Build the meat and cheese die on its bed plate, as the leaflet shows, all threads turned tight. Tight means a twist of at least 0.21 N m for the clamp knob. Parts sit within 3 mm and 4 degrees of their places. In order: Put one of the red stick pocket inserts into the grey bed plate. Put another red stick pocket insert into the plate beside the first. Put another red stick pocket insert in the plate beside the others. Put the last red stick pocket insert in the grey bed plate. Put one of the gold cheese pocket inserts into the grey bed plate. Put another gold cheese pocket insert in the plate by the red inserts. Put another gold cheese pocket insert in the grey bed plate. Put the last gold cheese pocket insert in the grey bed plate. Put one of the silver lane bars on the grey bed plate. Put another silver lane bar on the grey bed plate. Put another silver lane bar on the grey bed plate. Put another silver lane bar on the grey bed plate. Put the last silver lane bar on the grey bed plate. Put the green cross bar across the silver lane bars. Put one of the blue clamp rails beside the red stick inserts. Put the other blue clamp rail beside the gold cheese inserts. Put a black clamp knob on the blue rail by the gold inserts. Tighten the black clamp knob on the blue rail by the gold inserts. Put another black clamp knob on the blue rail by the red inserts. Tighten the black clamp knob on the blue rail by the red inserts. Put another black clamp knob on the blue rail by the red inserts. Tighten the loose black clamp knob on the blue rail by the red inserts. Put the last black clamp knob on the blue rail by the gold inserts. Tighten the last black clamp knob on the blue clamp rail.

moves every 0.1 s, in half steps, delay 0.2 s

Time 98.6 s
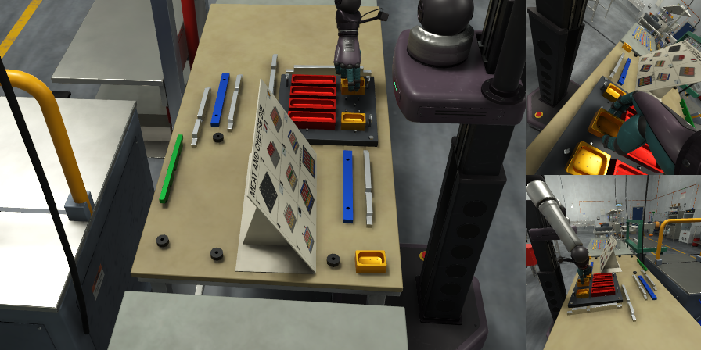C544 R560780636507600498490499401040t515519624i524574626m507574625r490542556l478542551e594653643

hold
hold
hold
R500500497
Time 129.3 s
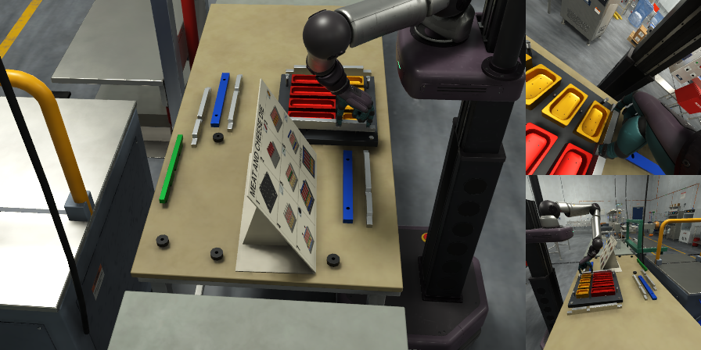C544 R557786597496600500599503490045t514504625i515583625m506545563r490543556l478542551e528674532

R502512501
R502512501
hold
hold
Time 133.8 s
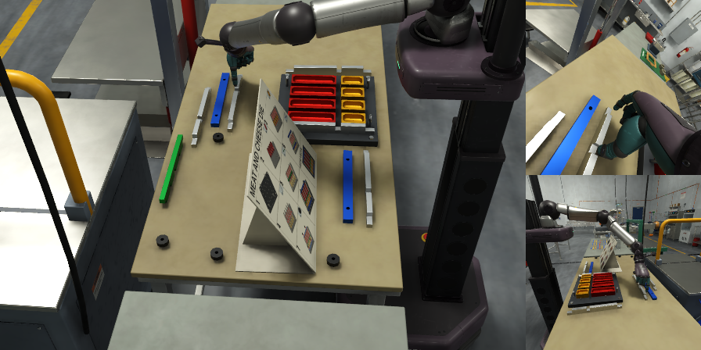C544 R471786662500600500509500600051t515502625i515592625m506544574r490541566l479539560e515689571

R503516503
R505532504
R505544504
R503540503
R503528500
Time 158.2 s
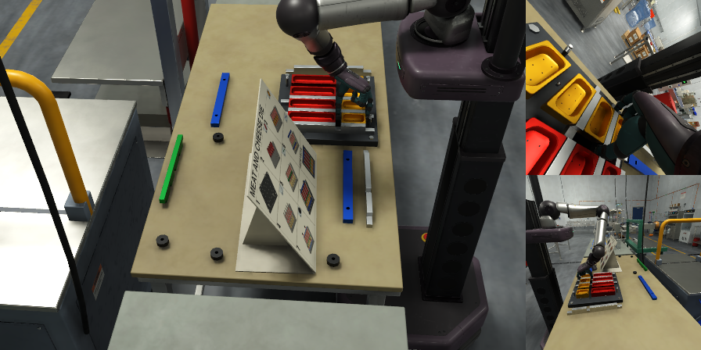C544 R559789613497596471599500489050t515500625i515585625m507545563r490543556l478542551e515680565

R502484501i501500500
R502468501
R502450501499500502500t500498500
R503442500t501499500i500501500m500500501r500500501
R503448500t500503500i499506500m500499505r500499502l500499501
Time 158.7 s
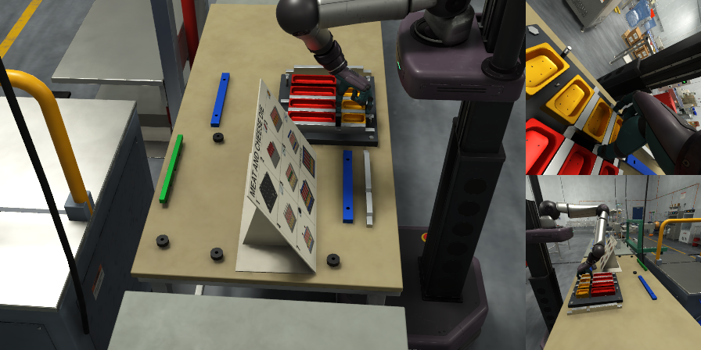C544 R559787613496596471599501489050t515500625i516585625m507545563r490543556l478542551e515678565

R503462500t500505500m500499506r500498506l501498505
Rt500504500m500500506r500499504l501497505
Ri500501500m500500506l501498505
R502496501m500499505r500498503l500500503
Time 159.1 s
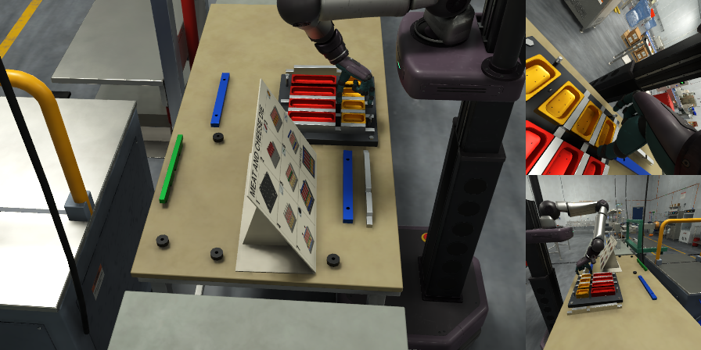C544 R559778613496595470599501489050t515502625i515590625m507544567r490542558l478541552e515671563

R502498501m500499504r500498504l500500503
hold
Rr500500502
Rl501500501 B498494500
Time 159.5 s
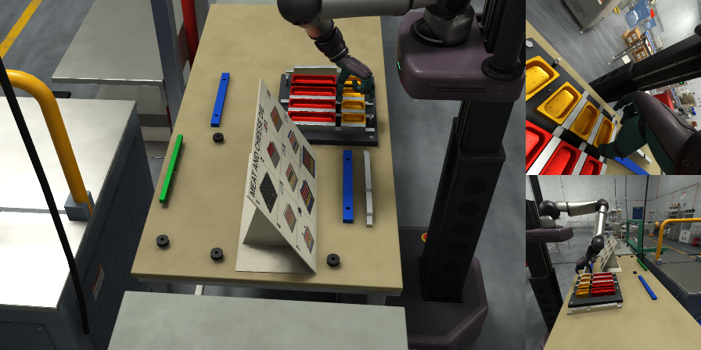C544 R559777613496595470599501489049t515503625i515591625m507543573r490539563l478539558e515670563

Rr500501501 B494481500
Rr500501501 B490466500
B488458500
B489461500
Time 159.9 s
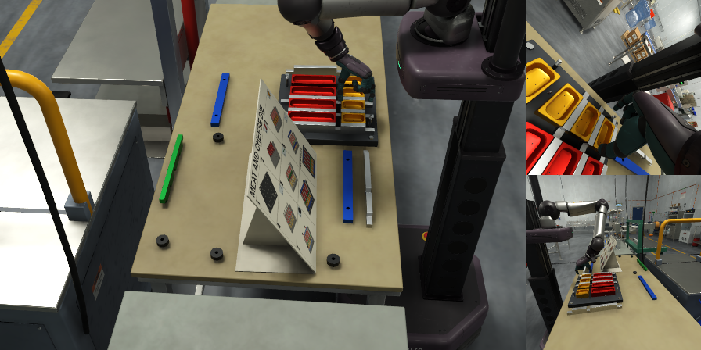C544 R559777615496595470599501489049t515503625i515591625m507543574r490539565l479539559e516670566

B493474500
hold
hold
hold
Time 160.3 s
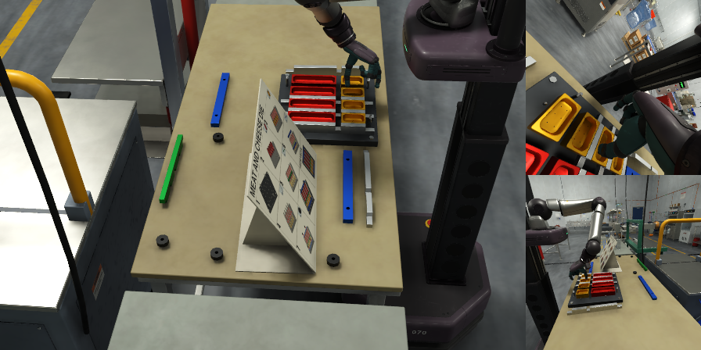C544 R566777632496595470599501489049t515503625i515591625m507543574r490540566l479539560e522670581

hold
hold
hold
hold
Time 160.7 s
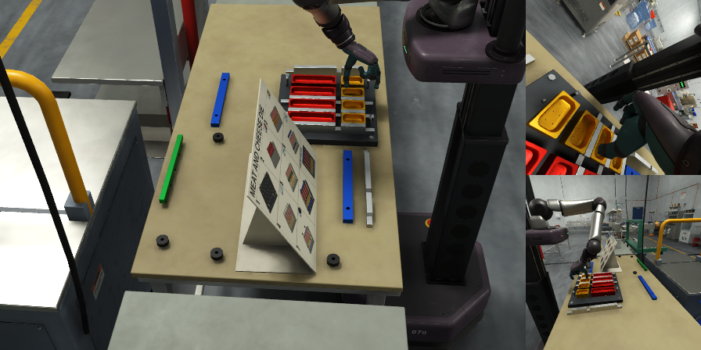C544 R565777630496595470599501489049t515503625i515591625m507543574r490540566l479539560e522670580

hold
R502500483502508501500t500498500i500501500
R501500463503516500500
R500498433506528500500
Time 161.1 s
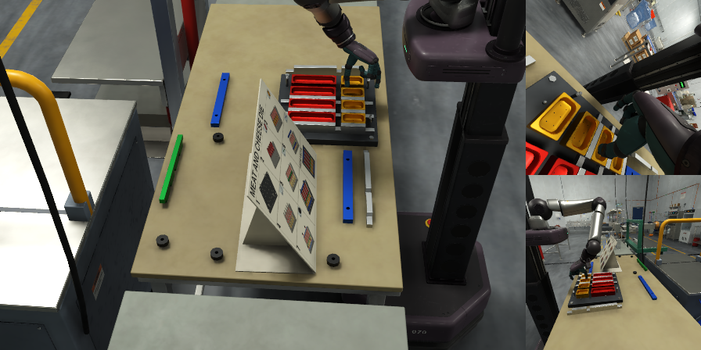C544 R566777631496595470599501489049t515503625i515591625m507543574r490540566l479539560e522670580

R496498411507536498500
R495498397508542497500
R496498390508546497500
R496498390507548495500e525466445
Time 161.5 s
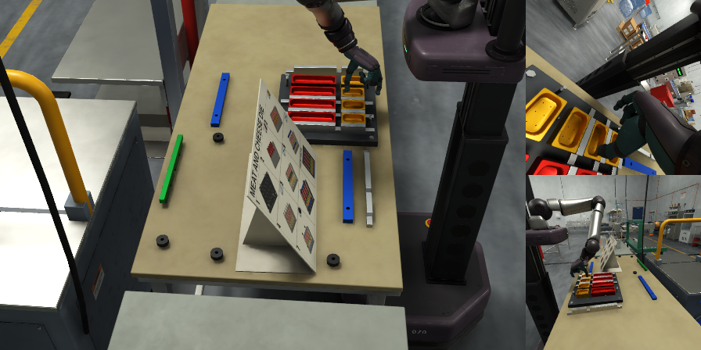C544 R565777622492596474597501476051t515502625i515592625m507543574r490540566l479539560e524667576

R496498390505548497500
R496498390507546495500
R496498390507546495500
R496498390505546494500
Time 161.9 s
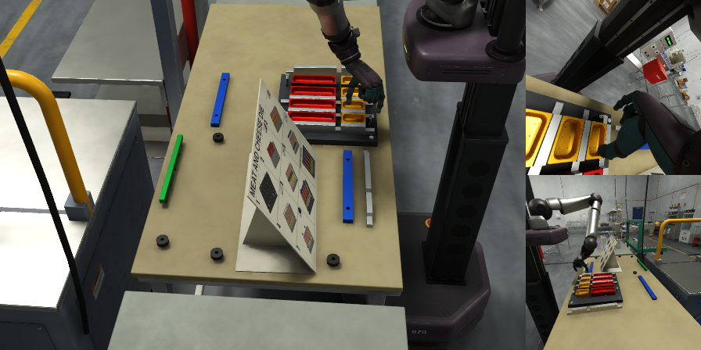C544 R564777603489598481587501451051t515502625i515592625m507543574r490540566l479539560e528661566

R496498390504548495500
R496498390505548494500e537462458
R495498391504548493500e537462458
R496498390504546493500
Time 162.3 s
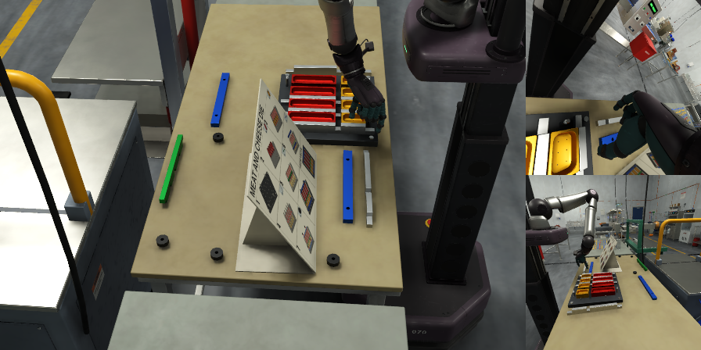C544 R562777584488599489570501429051t515502625i515592625m507543574r490540566l479539560e533654558

R493498390504546493500
R493498390504546493500
R493498390501546493500
R495498391501546493500
